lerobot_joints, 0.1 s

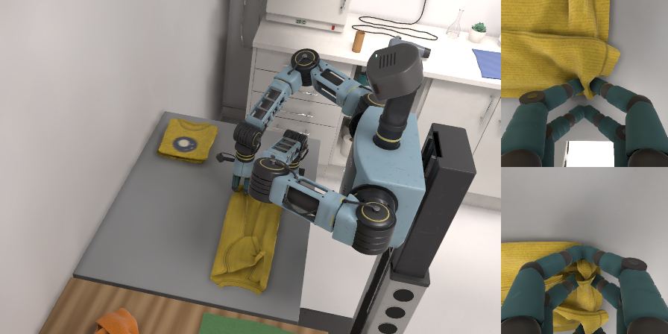R joints 98 45 -119 113 -94 66 -23, 417 -170 18, 0 0 -100, 0 -100 0, 0, tips 19 -7 128, 19 2 127, -19 10 130, -19 -8 129. L joints 87 -20 -107 83 -91 74 14, 276 -175 19, 0 0 -100, 1 -100 0, 1, tips 19 11 129, 19 -6 128, -19 -5 128, -19 4 128. Torso joints 711. Base. Camera 274 1063 1152, 8 -76 -64, -98 -18 10
{"right_j1.pos": 98.0, "right_j2.pos": 44.9, "right_j3.pos": -119.3, "right_j4.pos": 112.6, "right_j5.pos": -93.8, "right_j6.pos": 66.2, "right_j7.pos": -23.2, "right_grip.pos": 0, "right_thumb_x.pos": 18.8, "right_thumb_y.pos": -6.9, "right_thumb_z.pos": 127.6, "right_index_x.pos": 18.6, "right_index_y.pos": 2.4, "right_index_z.pos": 126.9, "right_middle_x.pos": -18.6, "right_middle_y.pos": 10.0, "right_middle_z.pos": 129.9, "right_ring_x.pos": -18.6, "right_ring_y.pos": -8.4, "right_ring_z.pos": 128.6, "left_j1.pos": 86.6, "left_j2.pos": -20.0, "left_j3.pos": -107.2, "left_j4.pos": 83.3, "left_j5.pos": -91.5, "left_j6.pos": 73.6, "left_j7.pos": 14.3, "left_grip.pos": 1, "left_thumb_x.pos": 18.9, "left_thumb_y.pos": 11.3, "left_thumb_z.pos": 129.3, "left_index_x.pos": 18.6, "left_index_y.pos": -6.0, "left_index_z.pos": 128.1, "left_middle_x.pos": -18.6, "left_middle_y.pos": -4.8, "left_middle_z.pos": 127.9, "left_ring_x.pos": -18.6, "left_ring_y.pos": 4.5, "left_ring_z.pos": 128.1, "t1.pos": 711.0, "forward.pos": 0.0, "left.pos": 0.0, "turn_left.pos": 0.0}

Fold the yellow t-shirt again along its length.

{"right_j1.pos": 99.7, "right_j2.pos": 43.9, "right_j3.pos": -117.6, "right_j4.pos": 113.5, "right_j5.pos": -91.8, "right_j6.pos": 68.3, "right_j7.pos": -22.0, "right_grip.pos": 0, "right_thumb_x.pos": 18.8, "right_thumb_y.pos": 14.7, "right_thumb_z.pos": 113.7, "right_index_x.pos": 18.6, "right_index_y.pos": -28.3, "right_index_z.pos": 100.4, "right_middle_x.pos": -18.6, "right_middle_y.pos": -29.8, "right_middle_z.pos": 98.8, "right_ring_x.pos": -18.6, "right_ring_y.pos": 28.0, "right_ring_z.pos": 100.3, "left_j1.pos": 88.9, "left_j2.pos": -17.0, "left_j3.pos": -105.1, "left_j4.pos": 88.0, "left_j5.pos": -90.4, "left_j6.pos": 75.0, "left_j7.pos": 15.5, "left_grip.pos": 0, "left_thumb_x.pos": 18.8, "left_thumb_y.pos": -15.6, "left_thumb_z.pos": 112.4, "left_index_x.pos": 18.6, "left_index_y.pos": 29.7, "left_index_z.pos": 99.2, "left_middle_x.pos": -18.6, "left_middle_y.pos": 28.9, "left_middle_z.pos": 100.0, "left_ring_x.pos": -18.6, "left_ring_y.pos": -29.2, "left_ring_z.pos": 100.2, "t1.pos": 711.1, "forward.pos": 0.0, "left.pos": -0.1, "turn_left.pos": 0.0}
